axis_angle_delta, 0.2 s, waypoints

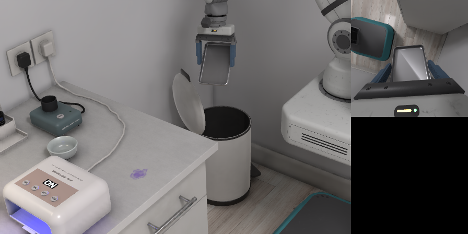R 520 -10 772, -11 19 -98, 94 35 -4, 99. Camera -484 1364 1656, 55 -64 -54, -78 -63 -6

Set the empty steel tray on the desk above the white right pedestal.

position: -2.1 4.9 2.1; rotation: 0.92 0.26 -0.30 9.7; gripper: 8.9
